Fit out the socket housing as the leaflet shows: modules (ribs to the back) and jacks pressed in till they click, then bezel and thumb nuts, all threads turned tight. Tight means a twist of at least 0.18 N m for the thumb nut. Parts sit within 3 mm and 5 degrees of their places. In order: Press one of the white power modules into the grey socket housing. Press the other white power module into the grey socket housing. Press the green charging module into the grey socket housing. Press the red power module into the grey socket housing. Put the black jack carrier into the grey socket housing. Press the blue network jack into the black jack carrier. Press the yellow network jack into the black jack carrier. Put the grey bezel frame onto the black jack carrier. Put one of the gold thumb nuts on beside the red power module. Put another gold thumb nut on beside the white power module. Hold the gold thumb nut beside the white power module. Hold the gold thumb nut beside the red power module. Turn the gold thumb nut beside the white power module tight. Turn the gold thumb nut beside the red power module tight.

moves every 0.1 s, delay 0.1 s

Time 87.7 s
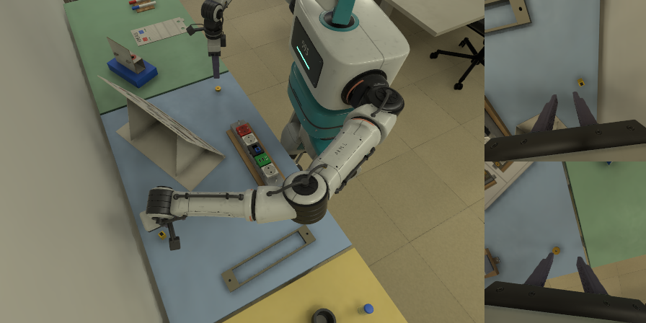C557 R474714498500600500493500600059e517628558 L451710329487596523415501448040e533631315

L477541492500487502500
L488534496499494502500
L496522498
L499512499
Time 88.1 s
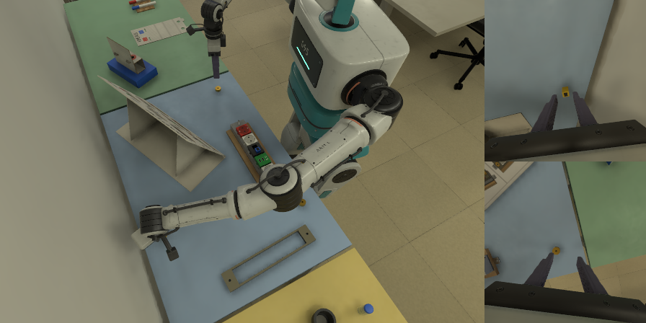C557 R474714498500600500493500600059e517628558 L440725325480596522428501431040e525642325

L500507500
hold
hold
hold
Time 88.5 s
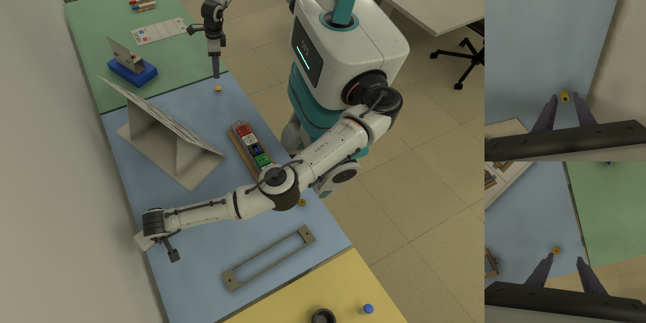C557 R474714498500600500493500600059e517628558 L440729325480596521428500431040e525644326

L500500499500500500460
hold
hold
hold
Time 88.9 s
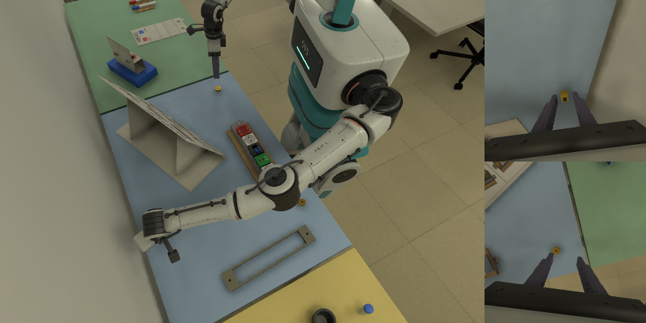C557 R474714498500600500493500600059e517628558 L440729325480596521428500431040e525644326

hold
hold
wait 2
L500497500
L500490500
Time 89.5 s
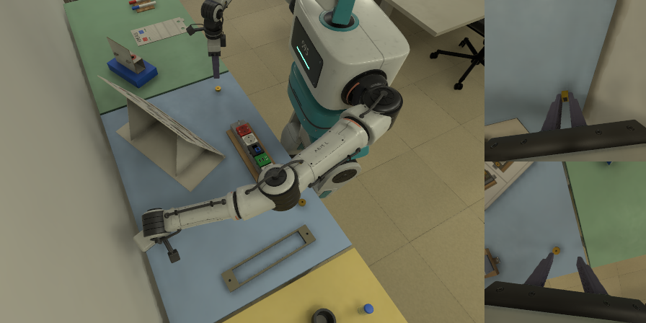C557 R474714498500600500493500600059e517628558 L440729325480596521428500431017e525644326

L504481504
L511474512500501500500
L519472519500507500500e519476476
L526477525501515500500e517479480
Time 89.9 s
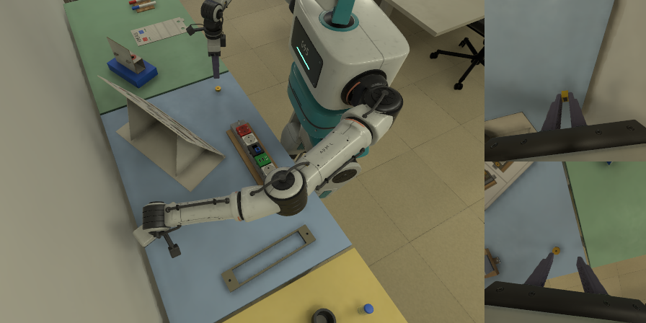C557 R474714498500600500493500600059e517628558 L442721328479596521427499431017e529638320

L525485525501520499500
L519491519501523499500
L512495512501520499500
L507499507500513499500
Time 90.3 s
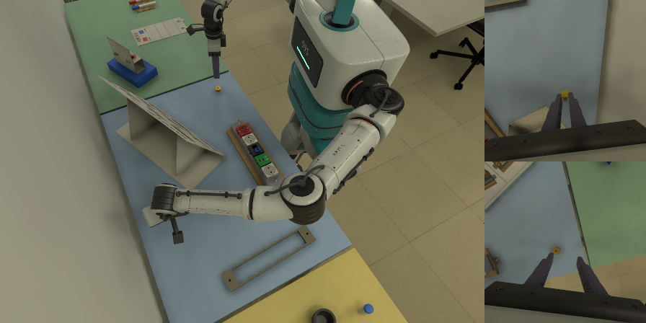C557 R474714498500600500493500600059e517628558 L452714337486596526411499454017e534632314

L504500504500507500500
hold
hold
hold
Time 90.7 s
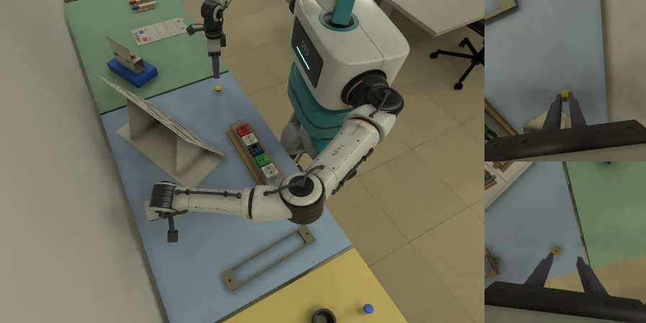C557 R474714498500600500493500600059e517628558 L454713339490595528406500466017e534633314

L503499502500504500500
L508499504500509500500
L516498506500516500500
L523497509500523500500
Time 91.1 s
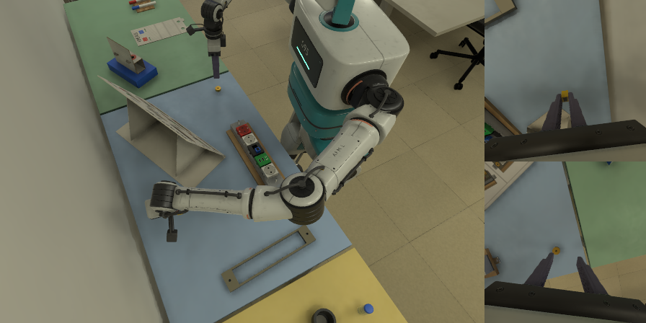C557 R474714498500600500493500600059e517628558 L455713340491595528404500472017e535633314

L527497511500528499500
L528496511500530499500e504495497
L530495512500531499500
L532493512500531499500
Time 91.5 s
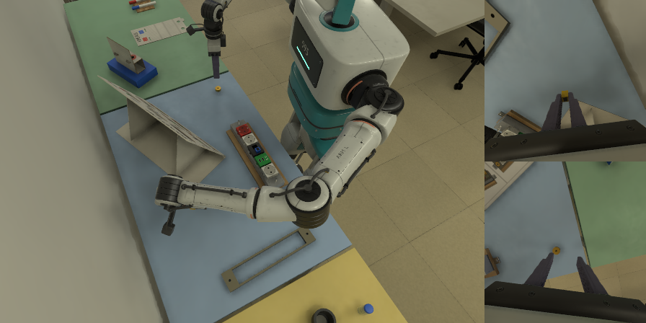C557 R474714498500600500493500600059e517628558 L466712345503596529401499512017e537632312

L535492513500531500500
L536490515500531500500
L535489517500531499500e505491497
L533490520500531499500
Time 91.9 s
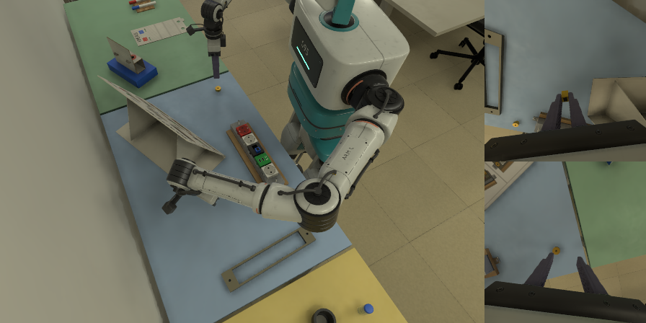C557 R474714498500600500493500600059e517628558 L481708351515596524417499556017e541630309

L530493522500531499500
L527495524500531499500
L524496526500531499500
L521497528500531499500e484496513
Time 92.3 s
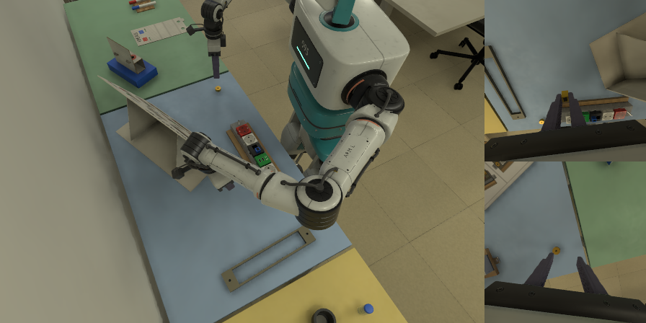C557 R474714498500600500493500600059e517628558 L495704361525596514453500588017e539627310

L518498529500531499500e481494517
L517499529500530500500
L516500530500530500500
L514500531501531500500
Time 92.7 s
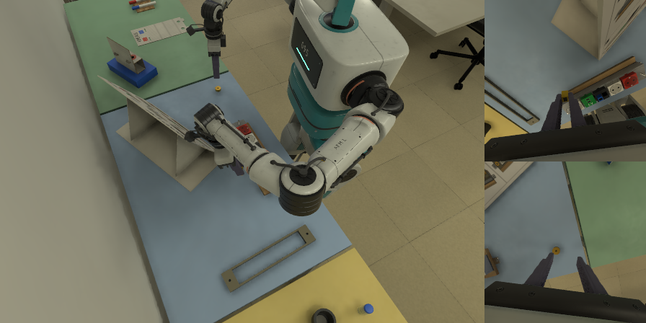C557 R474714498500600500493500600059e517629558 L503704373529596500499501600017e532626317

L513501531501531499500
L513502531500530499500
L512503532500530500500
L511504532500530500500e479498536
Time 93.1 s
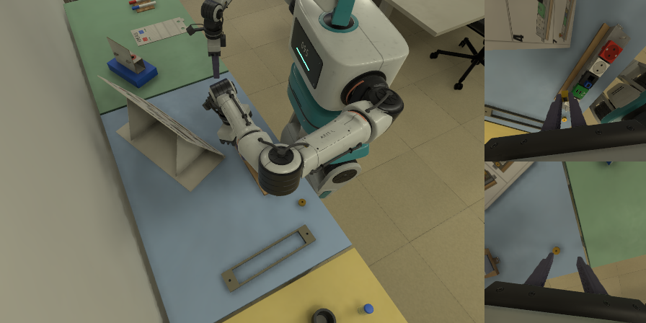C557 R474714498500600500493500600059e517629558 L509704387527595487545500589017e521626329

L510505532501530500500
L509507531501529500500
L507509525501523500500
L505510517500515500500
